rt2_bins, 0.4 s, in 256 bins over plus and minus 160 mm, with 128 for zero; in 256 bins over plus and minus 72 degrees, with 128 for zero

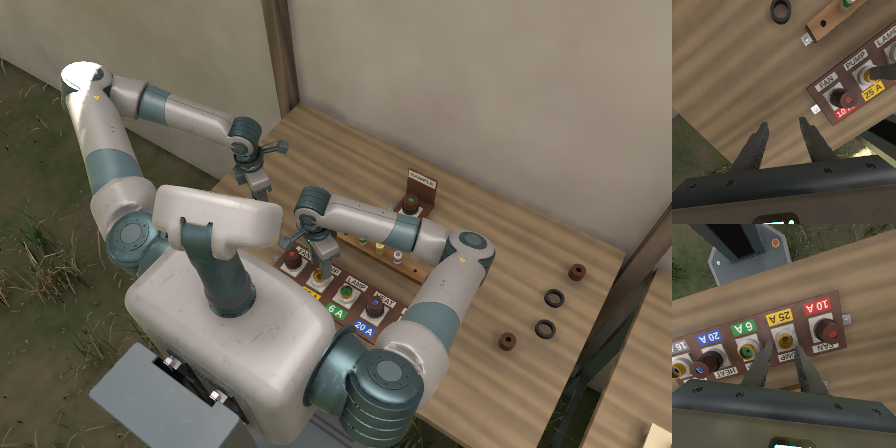R 388 121 81, 0 0 -100, 42 91 0, 40. L 436 345 129, 0 0 -100, -50 -87 0, 57. Base. Camera -150 -356 1292, 45 35 -82, 56 -83 -4

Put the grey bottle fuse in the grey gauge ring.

0 193 70 130 128 128 128 175 128 128 128 128 128 128 141 128 128 128
